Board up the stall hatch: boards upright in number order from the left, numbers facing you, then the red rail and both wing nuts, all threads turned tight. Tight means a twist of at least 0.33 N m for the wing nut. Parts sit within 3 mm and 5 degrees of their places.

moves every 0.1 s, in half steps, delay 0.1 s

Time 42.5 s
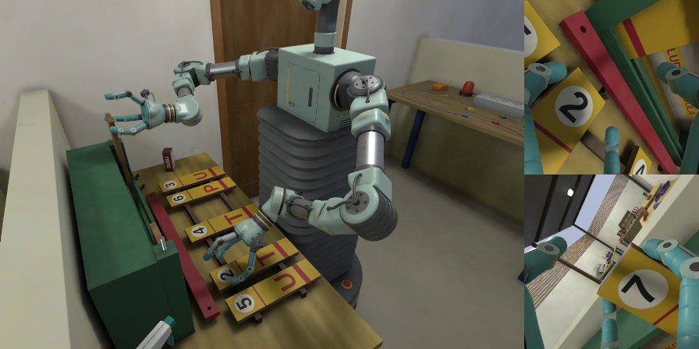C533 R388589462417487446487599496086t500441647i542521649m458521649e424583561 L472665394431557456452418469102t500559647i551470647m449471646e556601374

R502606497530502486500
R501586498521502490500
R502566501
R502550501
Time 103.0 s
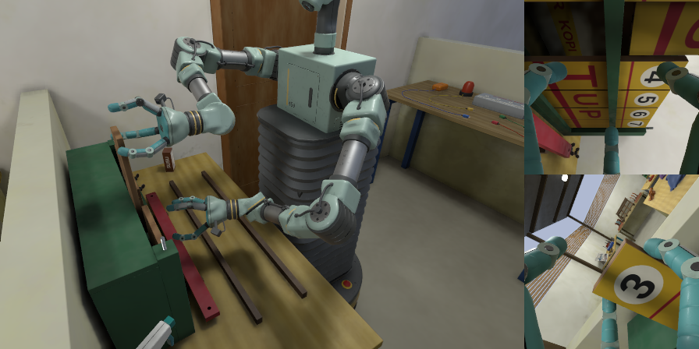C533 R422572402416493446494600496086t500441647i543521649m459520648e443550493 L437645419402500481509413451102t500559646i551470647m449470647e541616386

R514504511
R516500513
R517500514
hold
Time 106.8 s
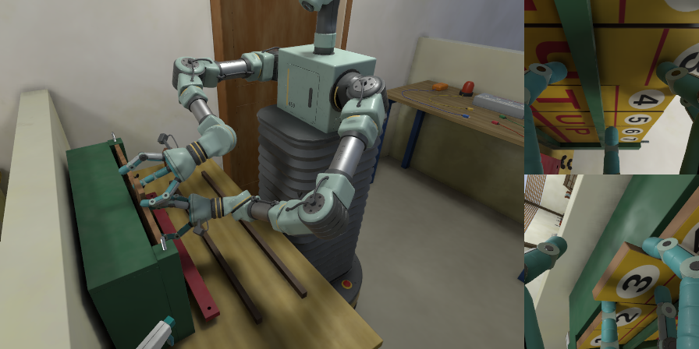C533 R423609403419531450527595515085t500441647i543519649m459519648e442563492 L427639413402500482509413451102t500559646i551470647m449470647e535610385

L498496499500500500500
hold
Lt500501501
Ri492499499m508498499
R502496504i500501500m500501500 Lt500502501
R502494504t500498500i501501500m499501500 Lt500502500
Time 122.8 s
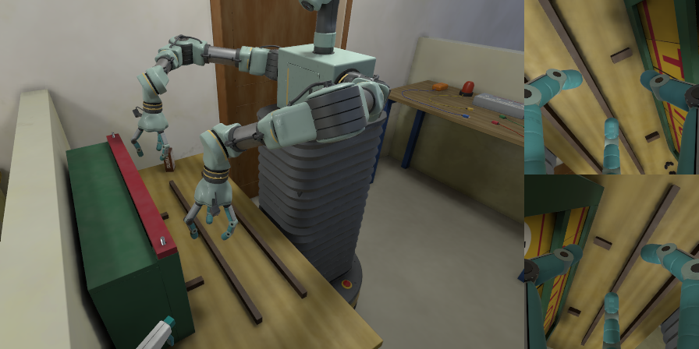C533 R402632487487599493590515541069t500457647i537521647m463521647e423562560 L468641396484598486426479436069t500542646i537479646m463479647e534552377

R448598590503514495500 L516534494
R450598592503514495500
R449598589503514495500
R443598580502514497500e505554515
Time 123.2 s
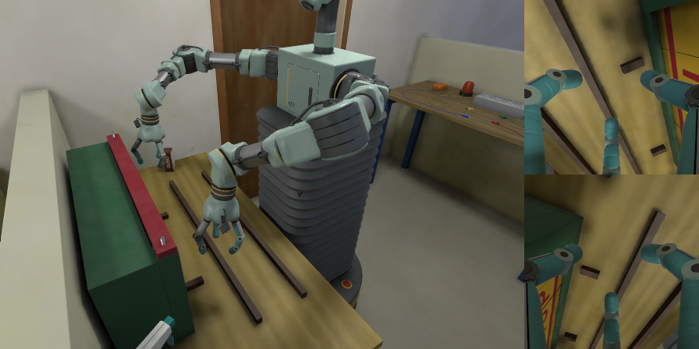C533 R394648501490599496593511534069t500457647i537521647m463521647e424572568 L470648395485598486428479434069t500542646i537479646m463479647e535555376

R431598565502512497500
R421596541501508498500
R411592516
R415580499
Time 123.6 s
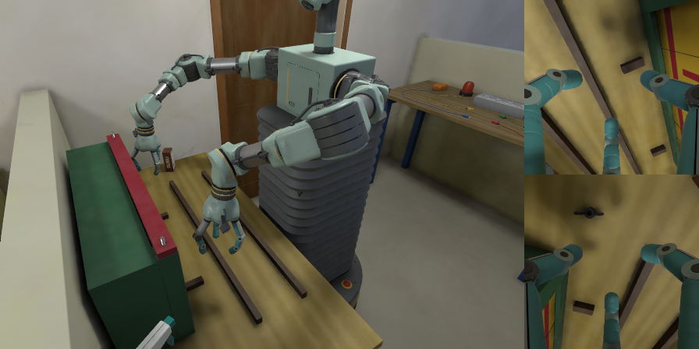C533 R384662511492600498595509528069t500457647i537521647m463521647e424578568 L470647395485598486428479434069t500542646i537479646m463479647e535555376

R427562491 L503498499
R452540490499502502500
R474520493
hold
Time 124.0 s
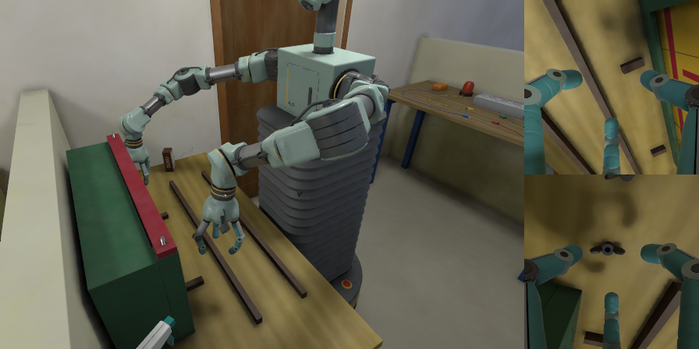C533 R371675510492600498596508527069t500457647i537521647m463521647e424589555 L470648395485598486428479434069t500542646i537479646m463479647e535555376

R498498499
R502496501
hold
R504498501t500505500i496498500m504498500
R502510501t500512500i489494500m510494500
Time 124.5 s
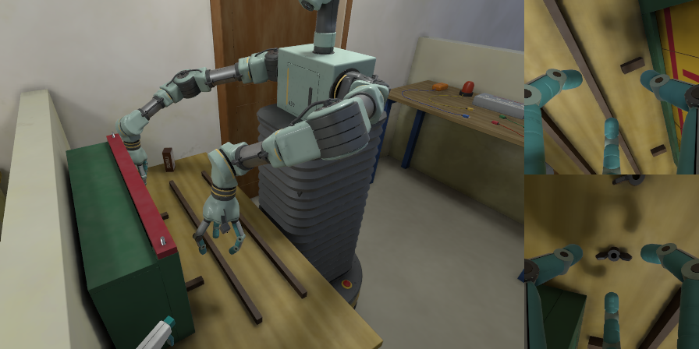C533 R370675510492600497596509527069t500458647i537521647m463521647e424589555 L470648395485598486428479434069t500542646i537479646m463479647e535555376

R502522501t500513500i489494500m511494500
R502534501500502500500t500511500i489494500m511494500
R503538499t500505499i495497499m505497499
R503538499t500503500i497498500m502498500
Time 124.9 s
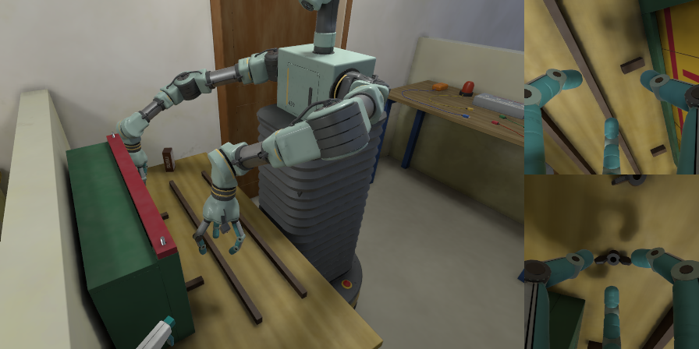C533 R370679510492600497596509527044t500471647i526515647m474515647e425591553 L470648395485598486428479434069t500542646i537479646m463479647e535555376

R503534499502502501500t500505498i495497498m505497498
R503522499t500510497i489493496m511494496
R504512501t500502499i498498499m503499499
Rt500496502i503502502m497502502
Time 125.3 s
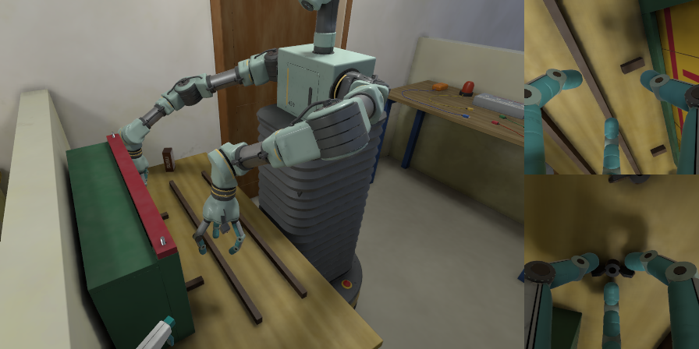C533 R370685510492600498596508526029t500478645i519511645m480511645e426595550 L470648395485598486428479434069t500542646i537479646m463479647e535555376

Rt500494502
Ri505503502
Rm496502502
Rt500509500i495497501m505497501
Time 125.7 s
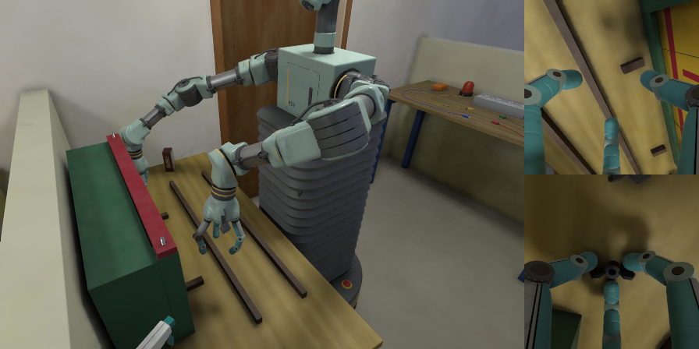C533 R370685510491600498596509526032t500474646i520512646m480512646e426596550 L471648395485598486428479434069t500542646i537479646m463479647e535555376

Rt500512500i491495501m508495501
R503500502t500512500m509495500
Rt500503499i495498498m505497498
Rt500505497i492496496m508495496
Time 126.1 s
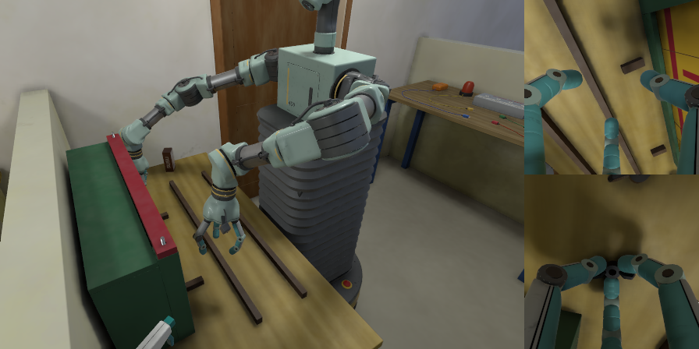C533 R370685510492600498596509526015t500485647i514508647m486508647e426596550 L471648395485598486428479434069t500542646i537479646m463479647e535555376

Rt500507496i489494494m511494494
Ri490495495
hold
hold
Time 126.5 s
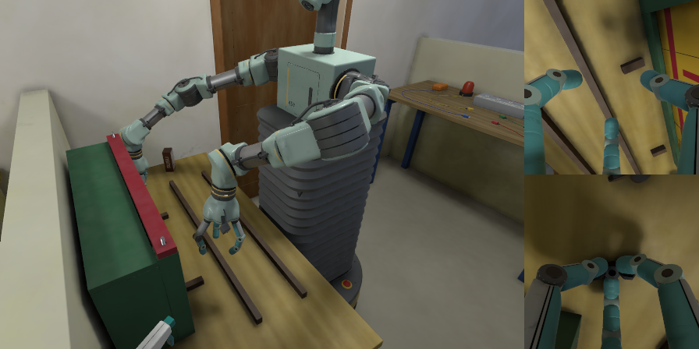C533 R370685510492600498596509526013t500487645i513507646m487507646e426596550 L470648395485598486428479434069t500542646i537479646m463479647e535555376

R503474502 L494520498501498498500
R508450503e491466518 L485542497502498497500
R531430508e489444553 L473572494505500496500
R564424515e493434581 L467590493506500494500
R595432507e497440582 L467590493506500494500
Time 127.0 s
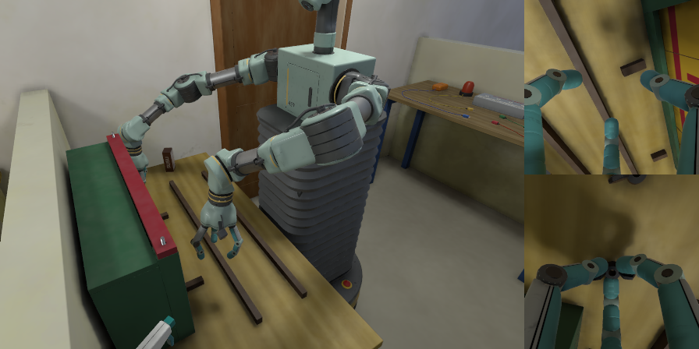C533 R371680510491600498596509526013t500487645i513507646m487507646e425591553 L468653394486598487428481433069t500542646i537479646m463479647e532559377

R614442486498498499500e501450565 L473576494506500494500
R615462448498496499500e497468515 L482550498
R603478415 L492526497
R593490391501494498500
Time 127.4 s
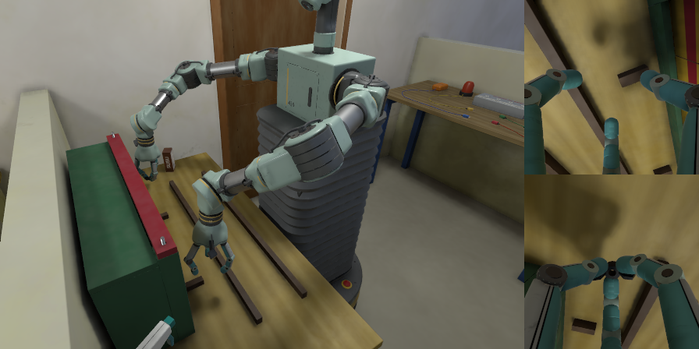C533 R386671509491600497596509526013t500487645i513507646m487507646e424582566 L463666393490599490427486433069t500542646i537479646m463479647e526569379

R587494378501494498500i490497495m511495495
R585496376501492498500
R584496375500492500500
R584496375
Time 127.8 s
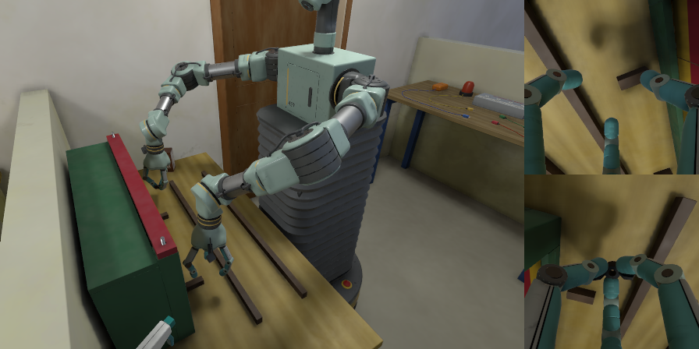C533 R400670490492600498595509529012t500487645i513507646m487507646e423582554 L463668393490599491427486433069t500542646i537479646m463479647e525571380

R583496375500494500500e509506380
R583496375500494500500e515502381 L502498501
R583496375498492499500e521502376
R583496375498492499500e529508378
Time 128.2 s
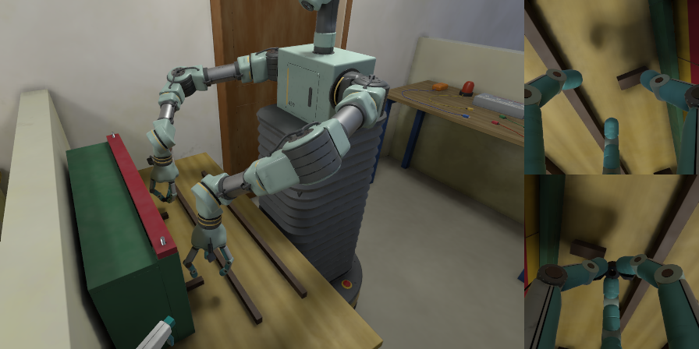C533 R413670470492600498594509533012t500487645i513507646m487507646e424582536 L463668393490599491427486433069t500542646i537479646m463479647e525570380

R582498377
R580508385500494500500
R573524395499494502500
R555550423
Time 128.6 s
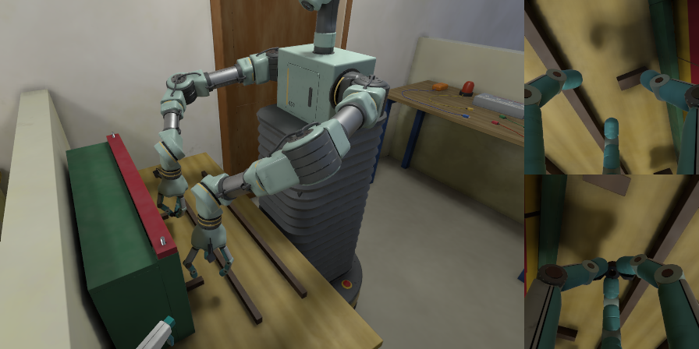C533 R426670450492600497593508536012t500487645i513507646m487507646e429583517 L463668393490599491427486433069t500542646i537479646m463479647e525571380

R532572454
R514576483
R505562496
R502538501
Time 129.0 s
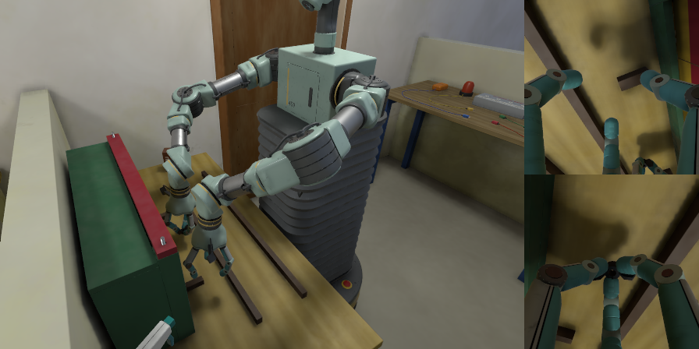C533 R433680440492600497592509538012t500487645i513507646m487507646e435592507 L463668393490599491427486433069t500542646i537479646m463479647e525571380

Rt500505498i489497495m512496494
hold
hold
hold
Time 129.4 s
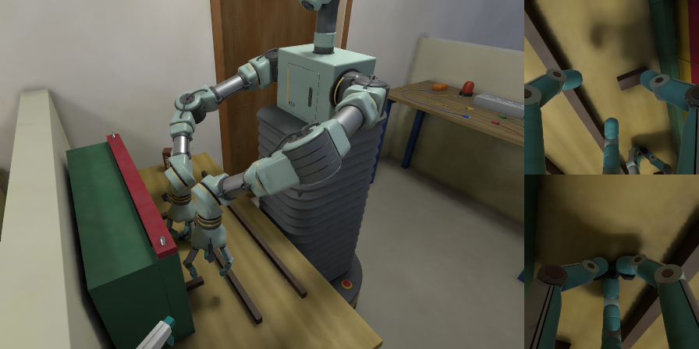C533 R433685440492600497592509538012t500487645i513507646m487507646e437595506 L463668393490599491427486433069t500542646i537479646m463479647e525571380

hold
hold
R499498504
L501496503
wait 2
Rt500503499i493499498m507497497 Lt500494500i494503500m506503500
Rt500501500i499500500m501499500 Lt500488500i490506500m511506500
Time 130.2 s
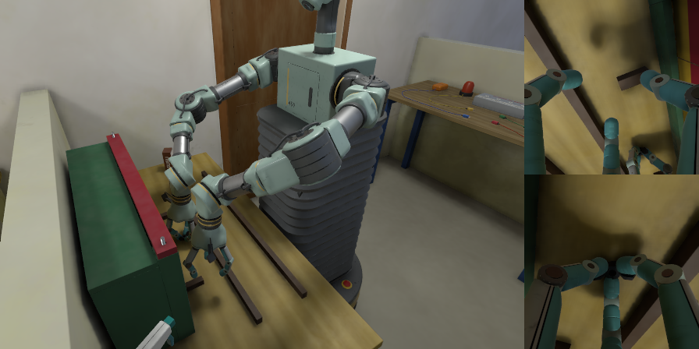C533 R432685440492600496592509538012t500487645i513507646m487507646e437596506 L463668393490599491427486433069t500542646i537479646m463479647e525571380

Rt500499500i501501500m499501500 Lt500488500i490506500m511506500
Rt500498500i502501500m498501500 Lt500490500i490506500m510506500
Rt500496500i503502500m497502500 Lt500497499i495503499m505503498
Rt500493500i506504500m494504500 Lt500499500i499501500m502501500
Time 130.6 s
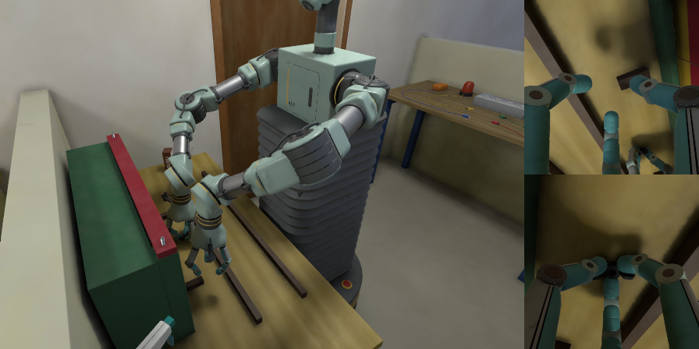C533 R432685440492600497592509538016t500485646i514507646m485508646e437596506 L463668393490599491427486433044t500529646i526485647m474485647e525571380

Rt500491500i509506500m491506500 Lt500498500i497502499m503502499
Ri510506501m490506501 Lt500491498i490506497m510506497
Rt500496501i508506501m492505501 Lt500499500i499500500m501501500
Ri506504501m494504501 Lt500501501i502499501m498499501
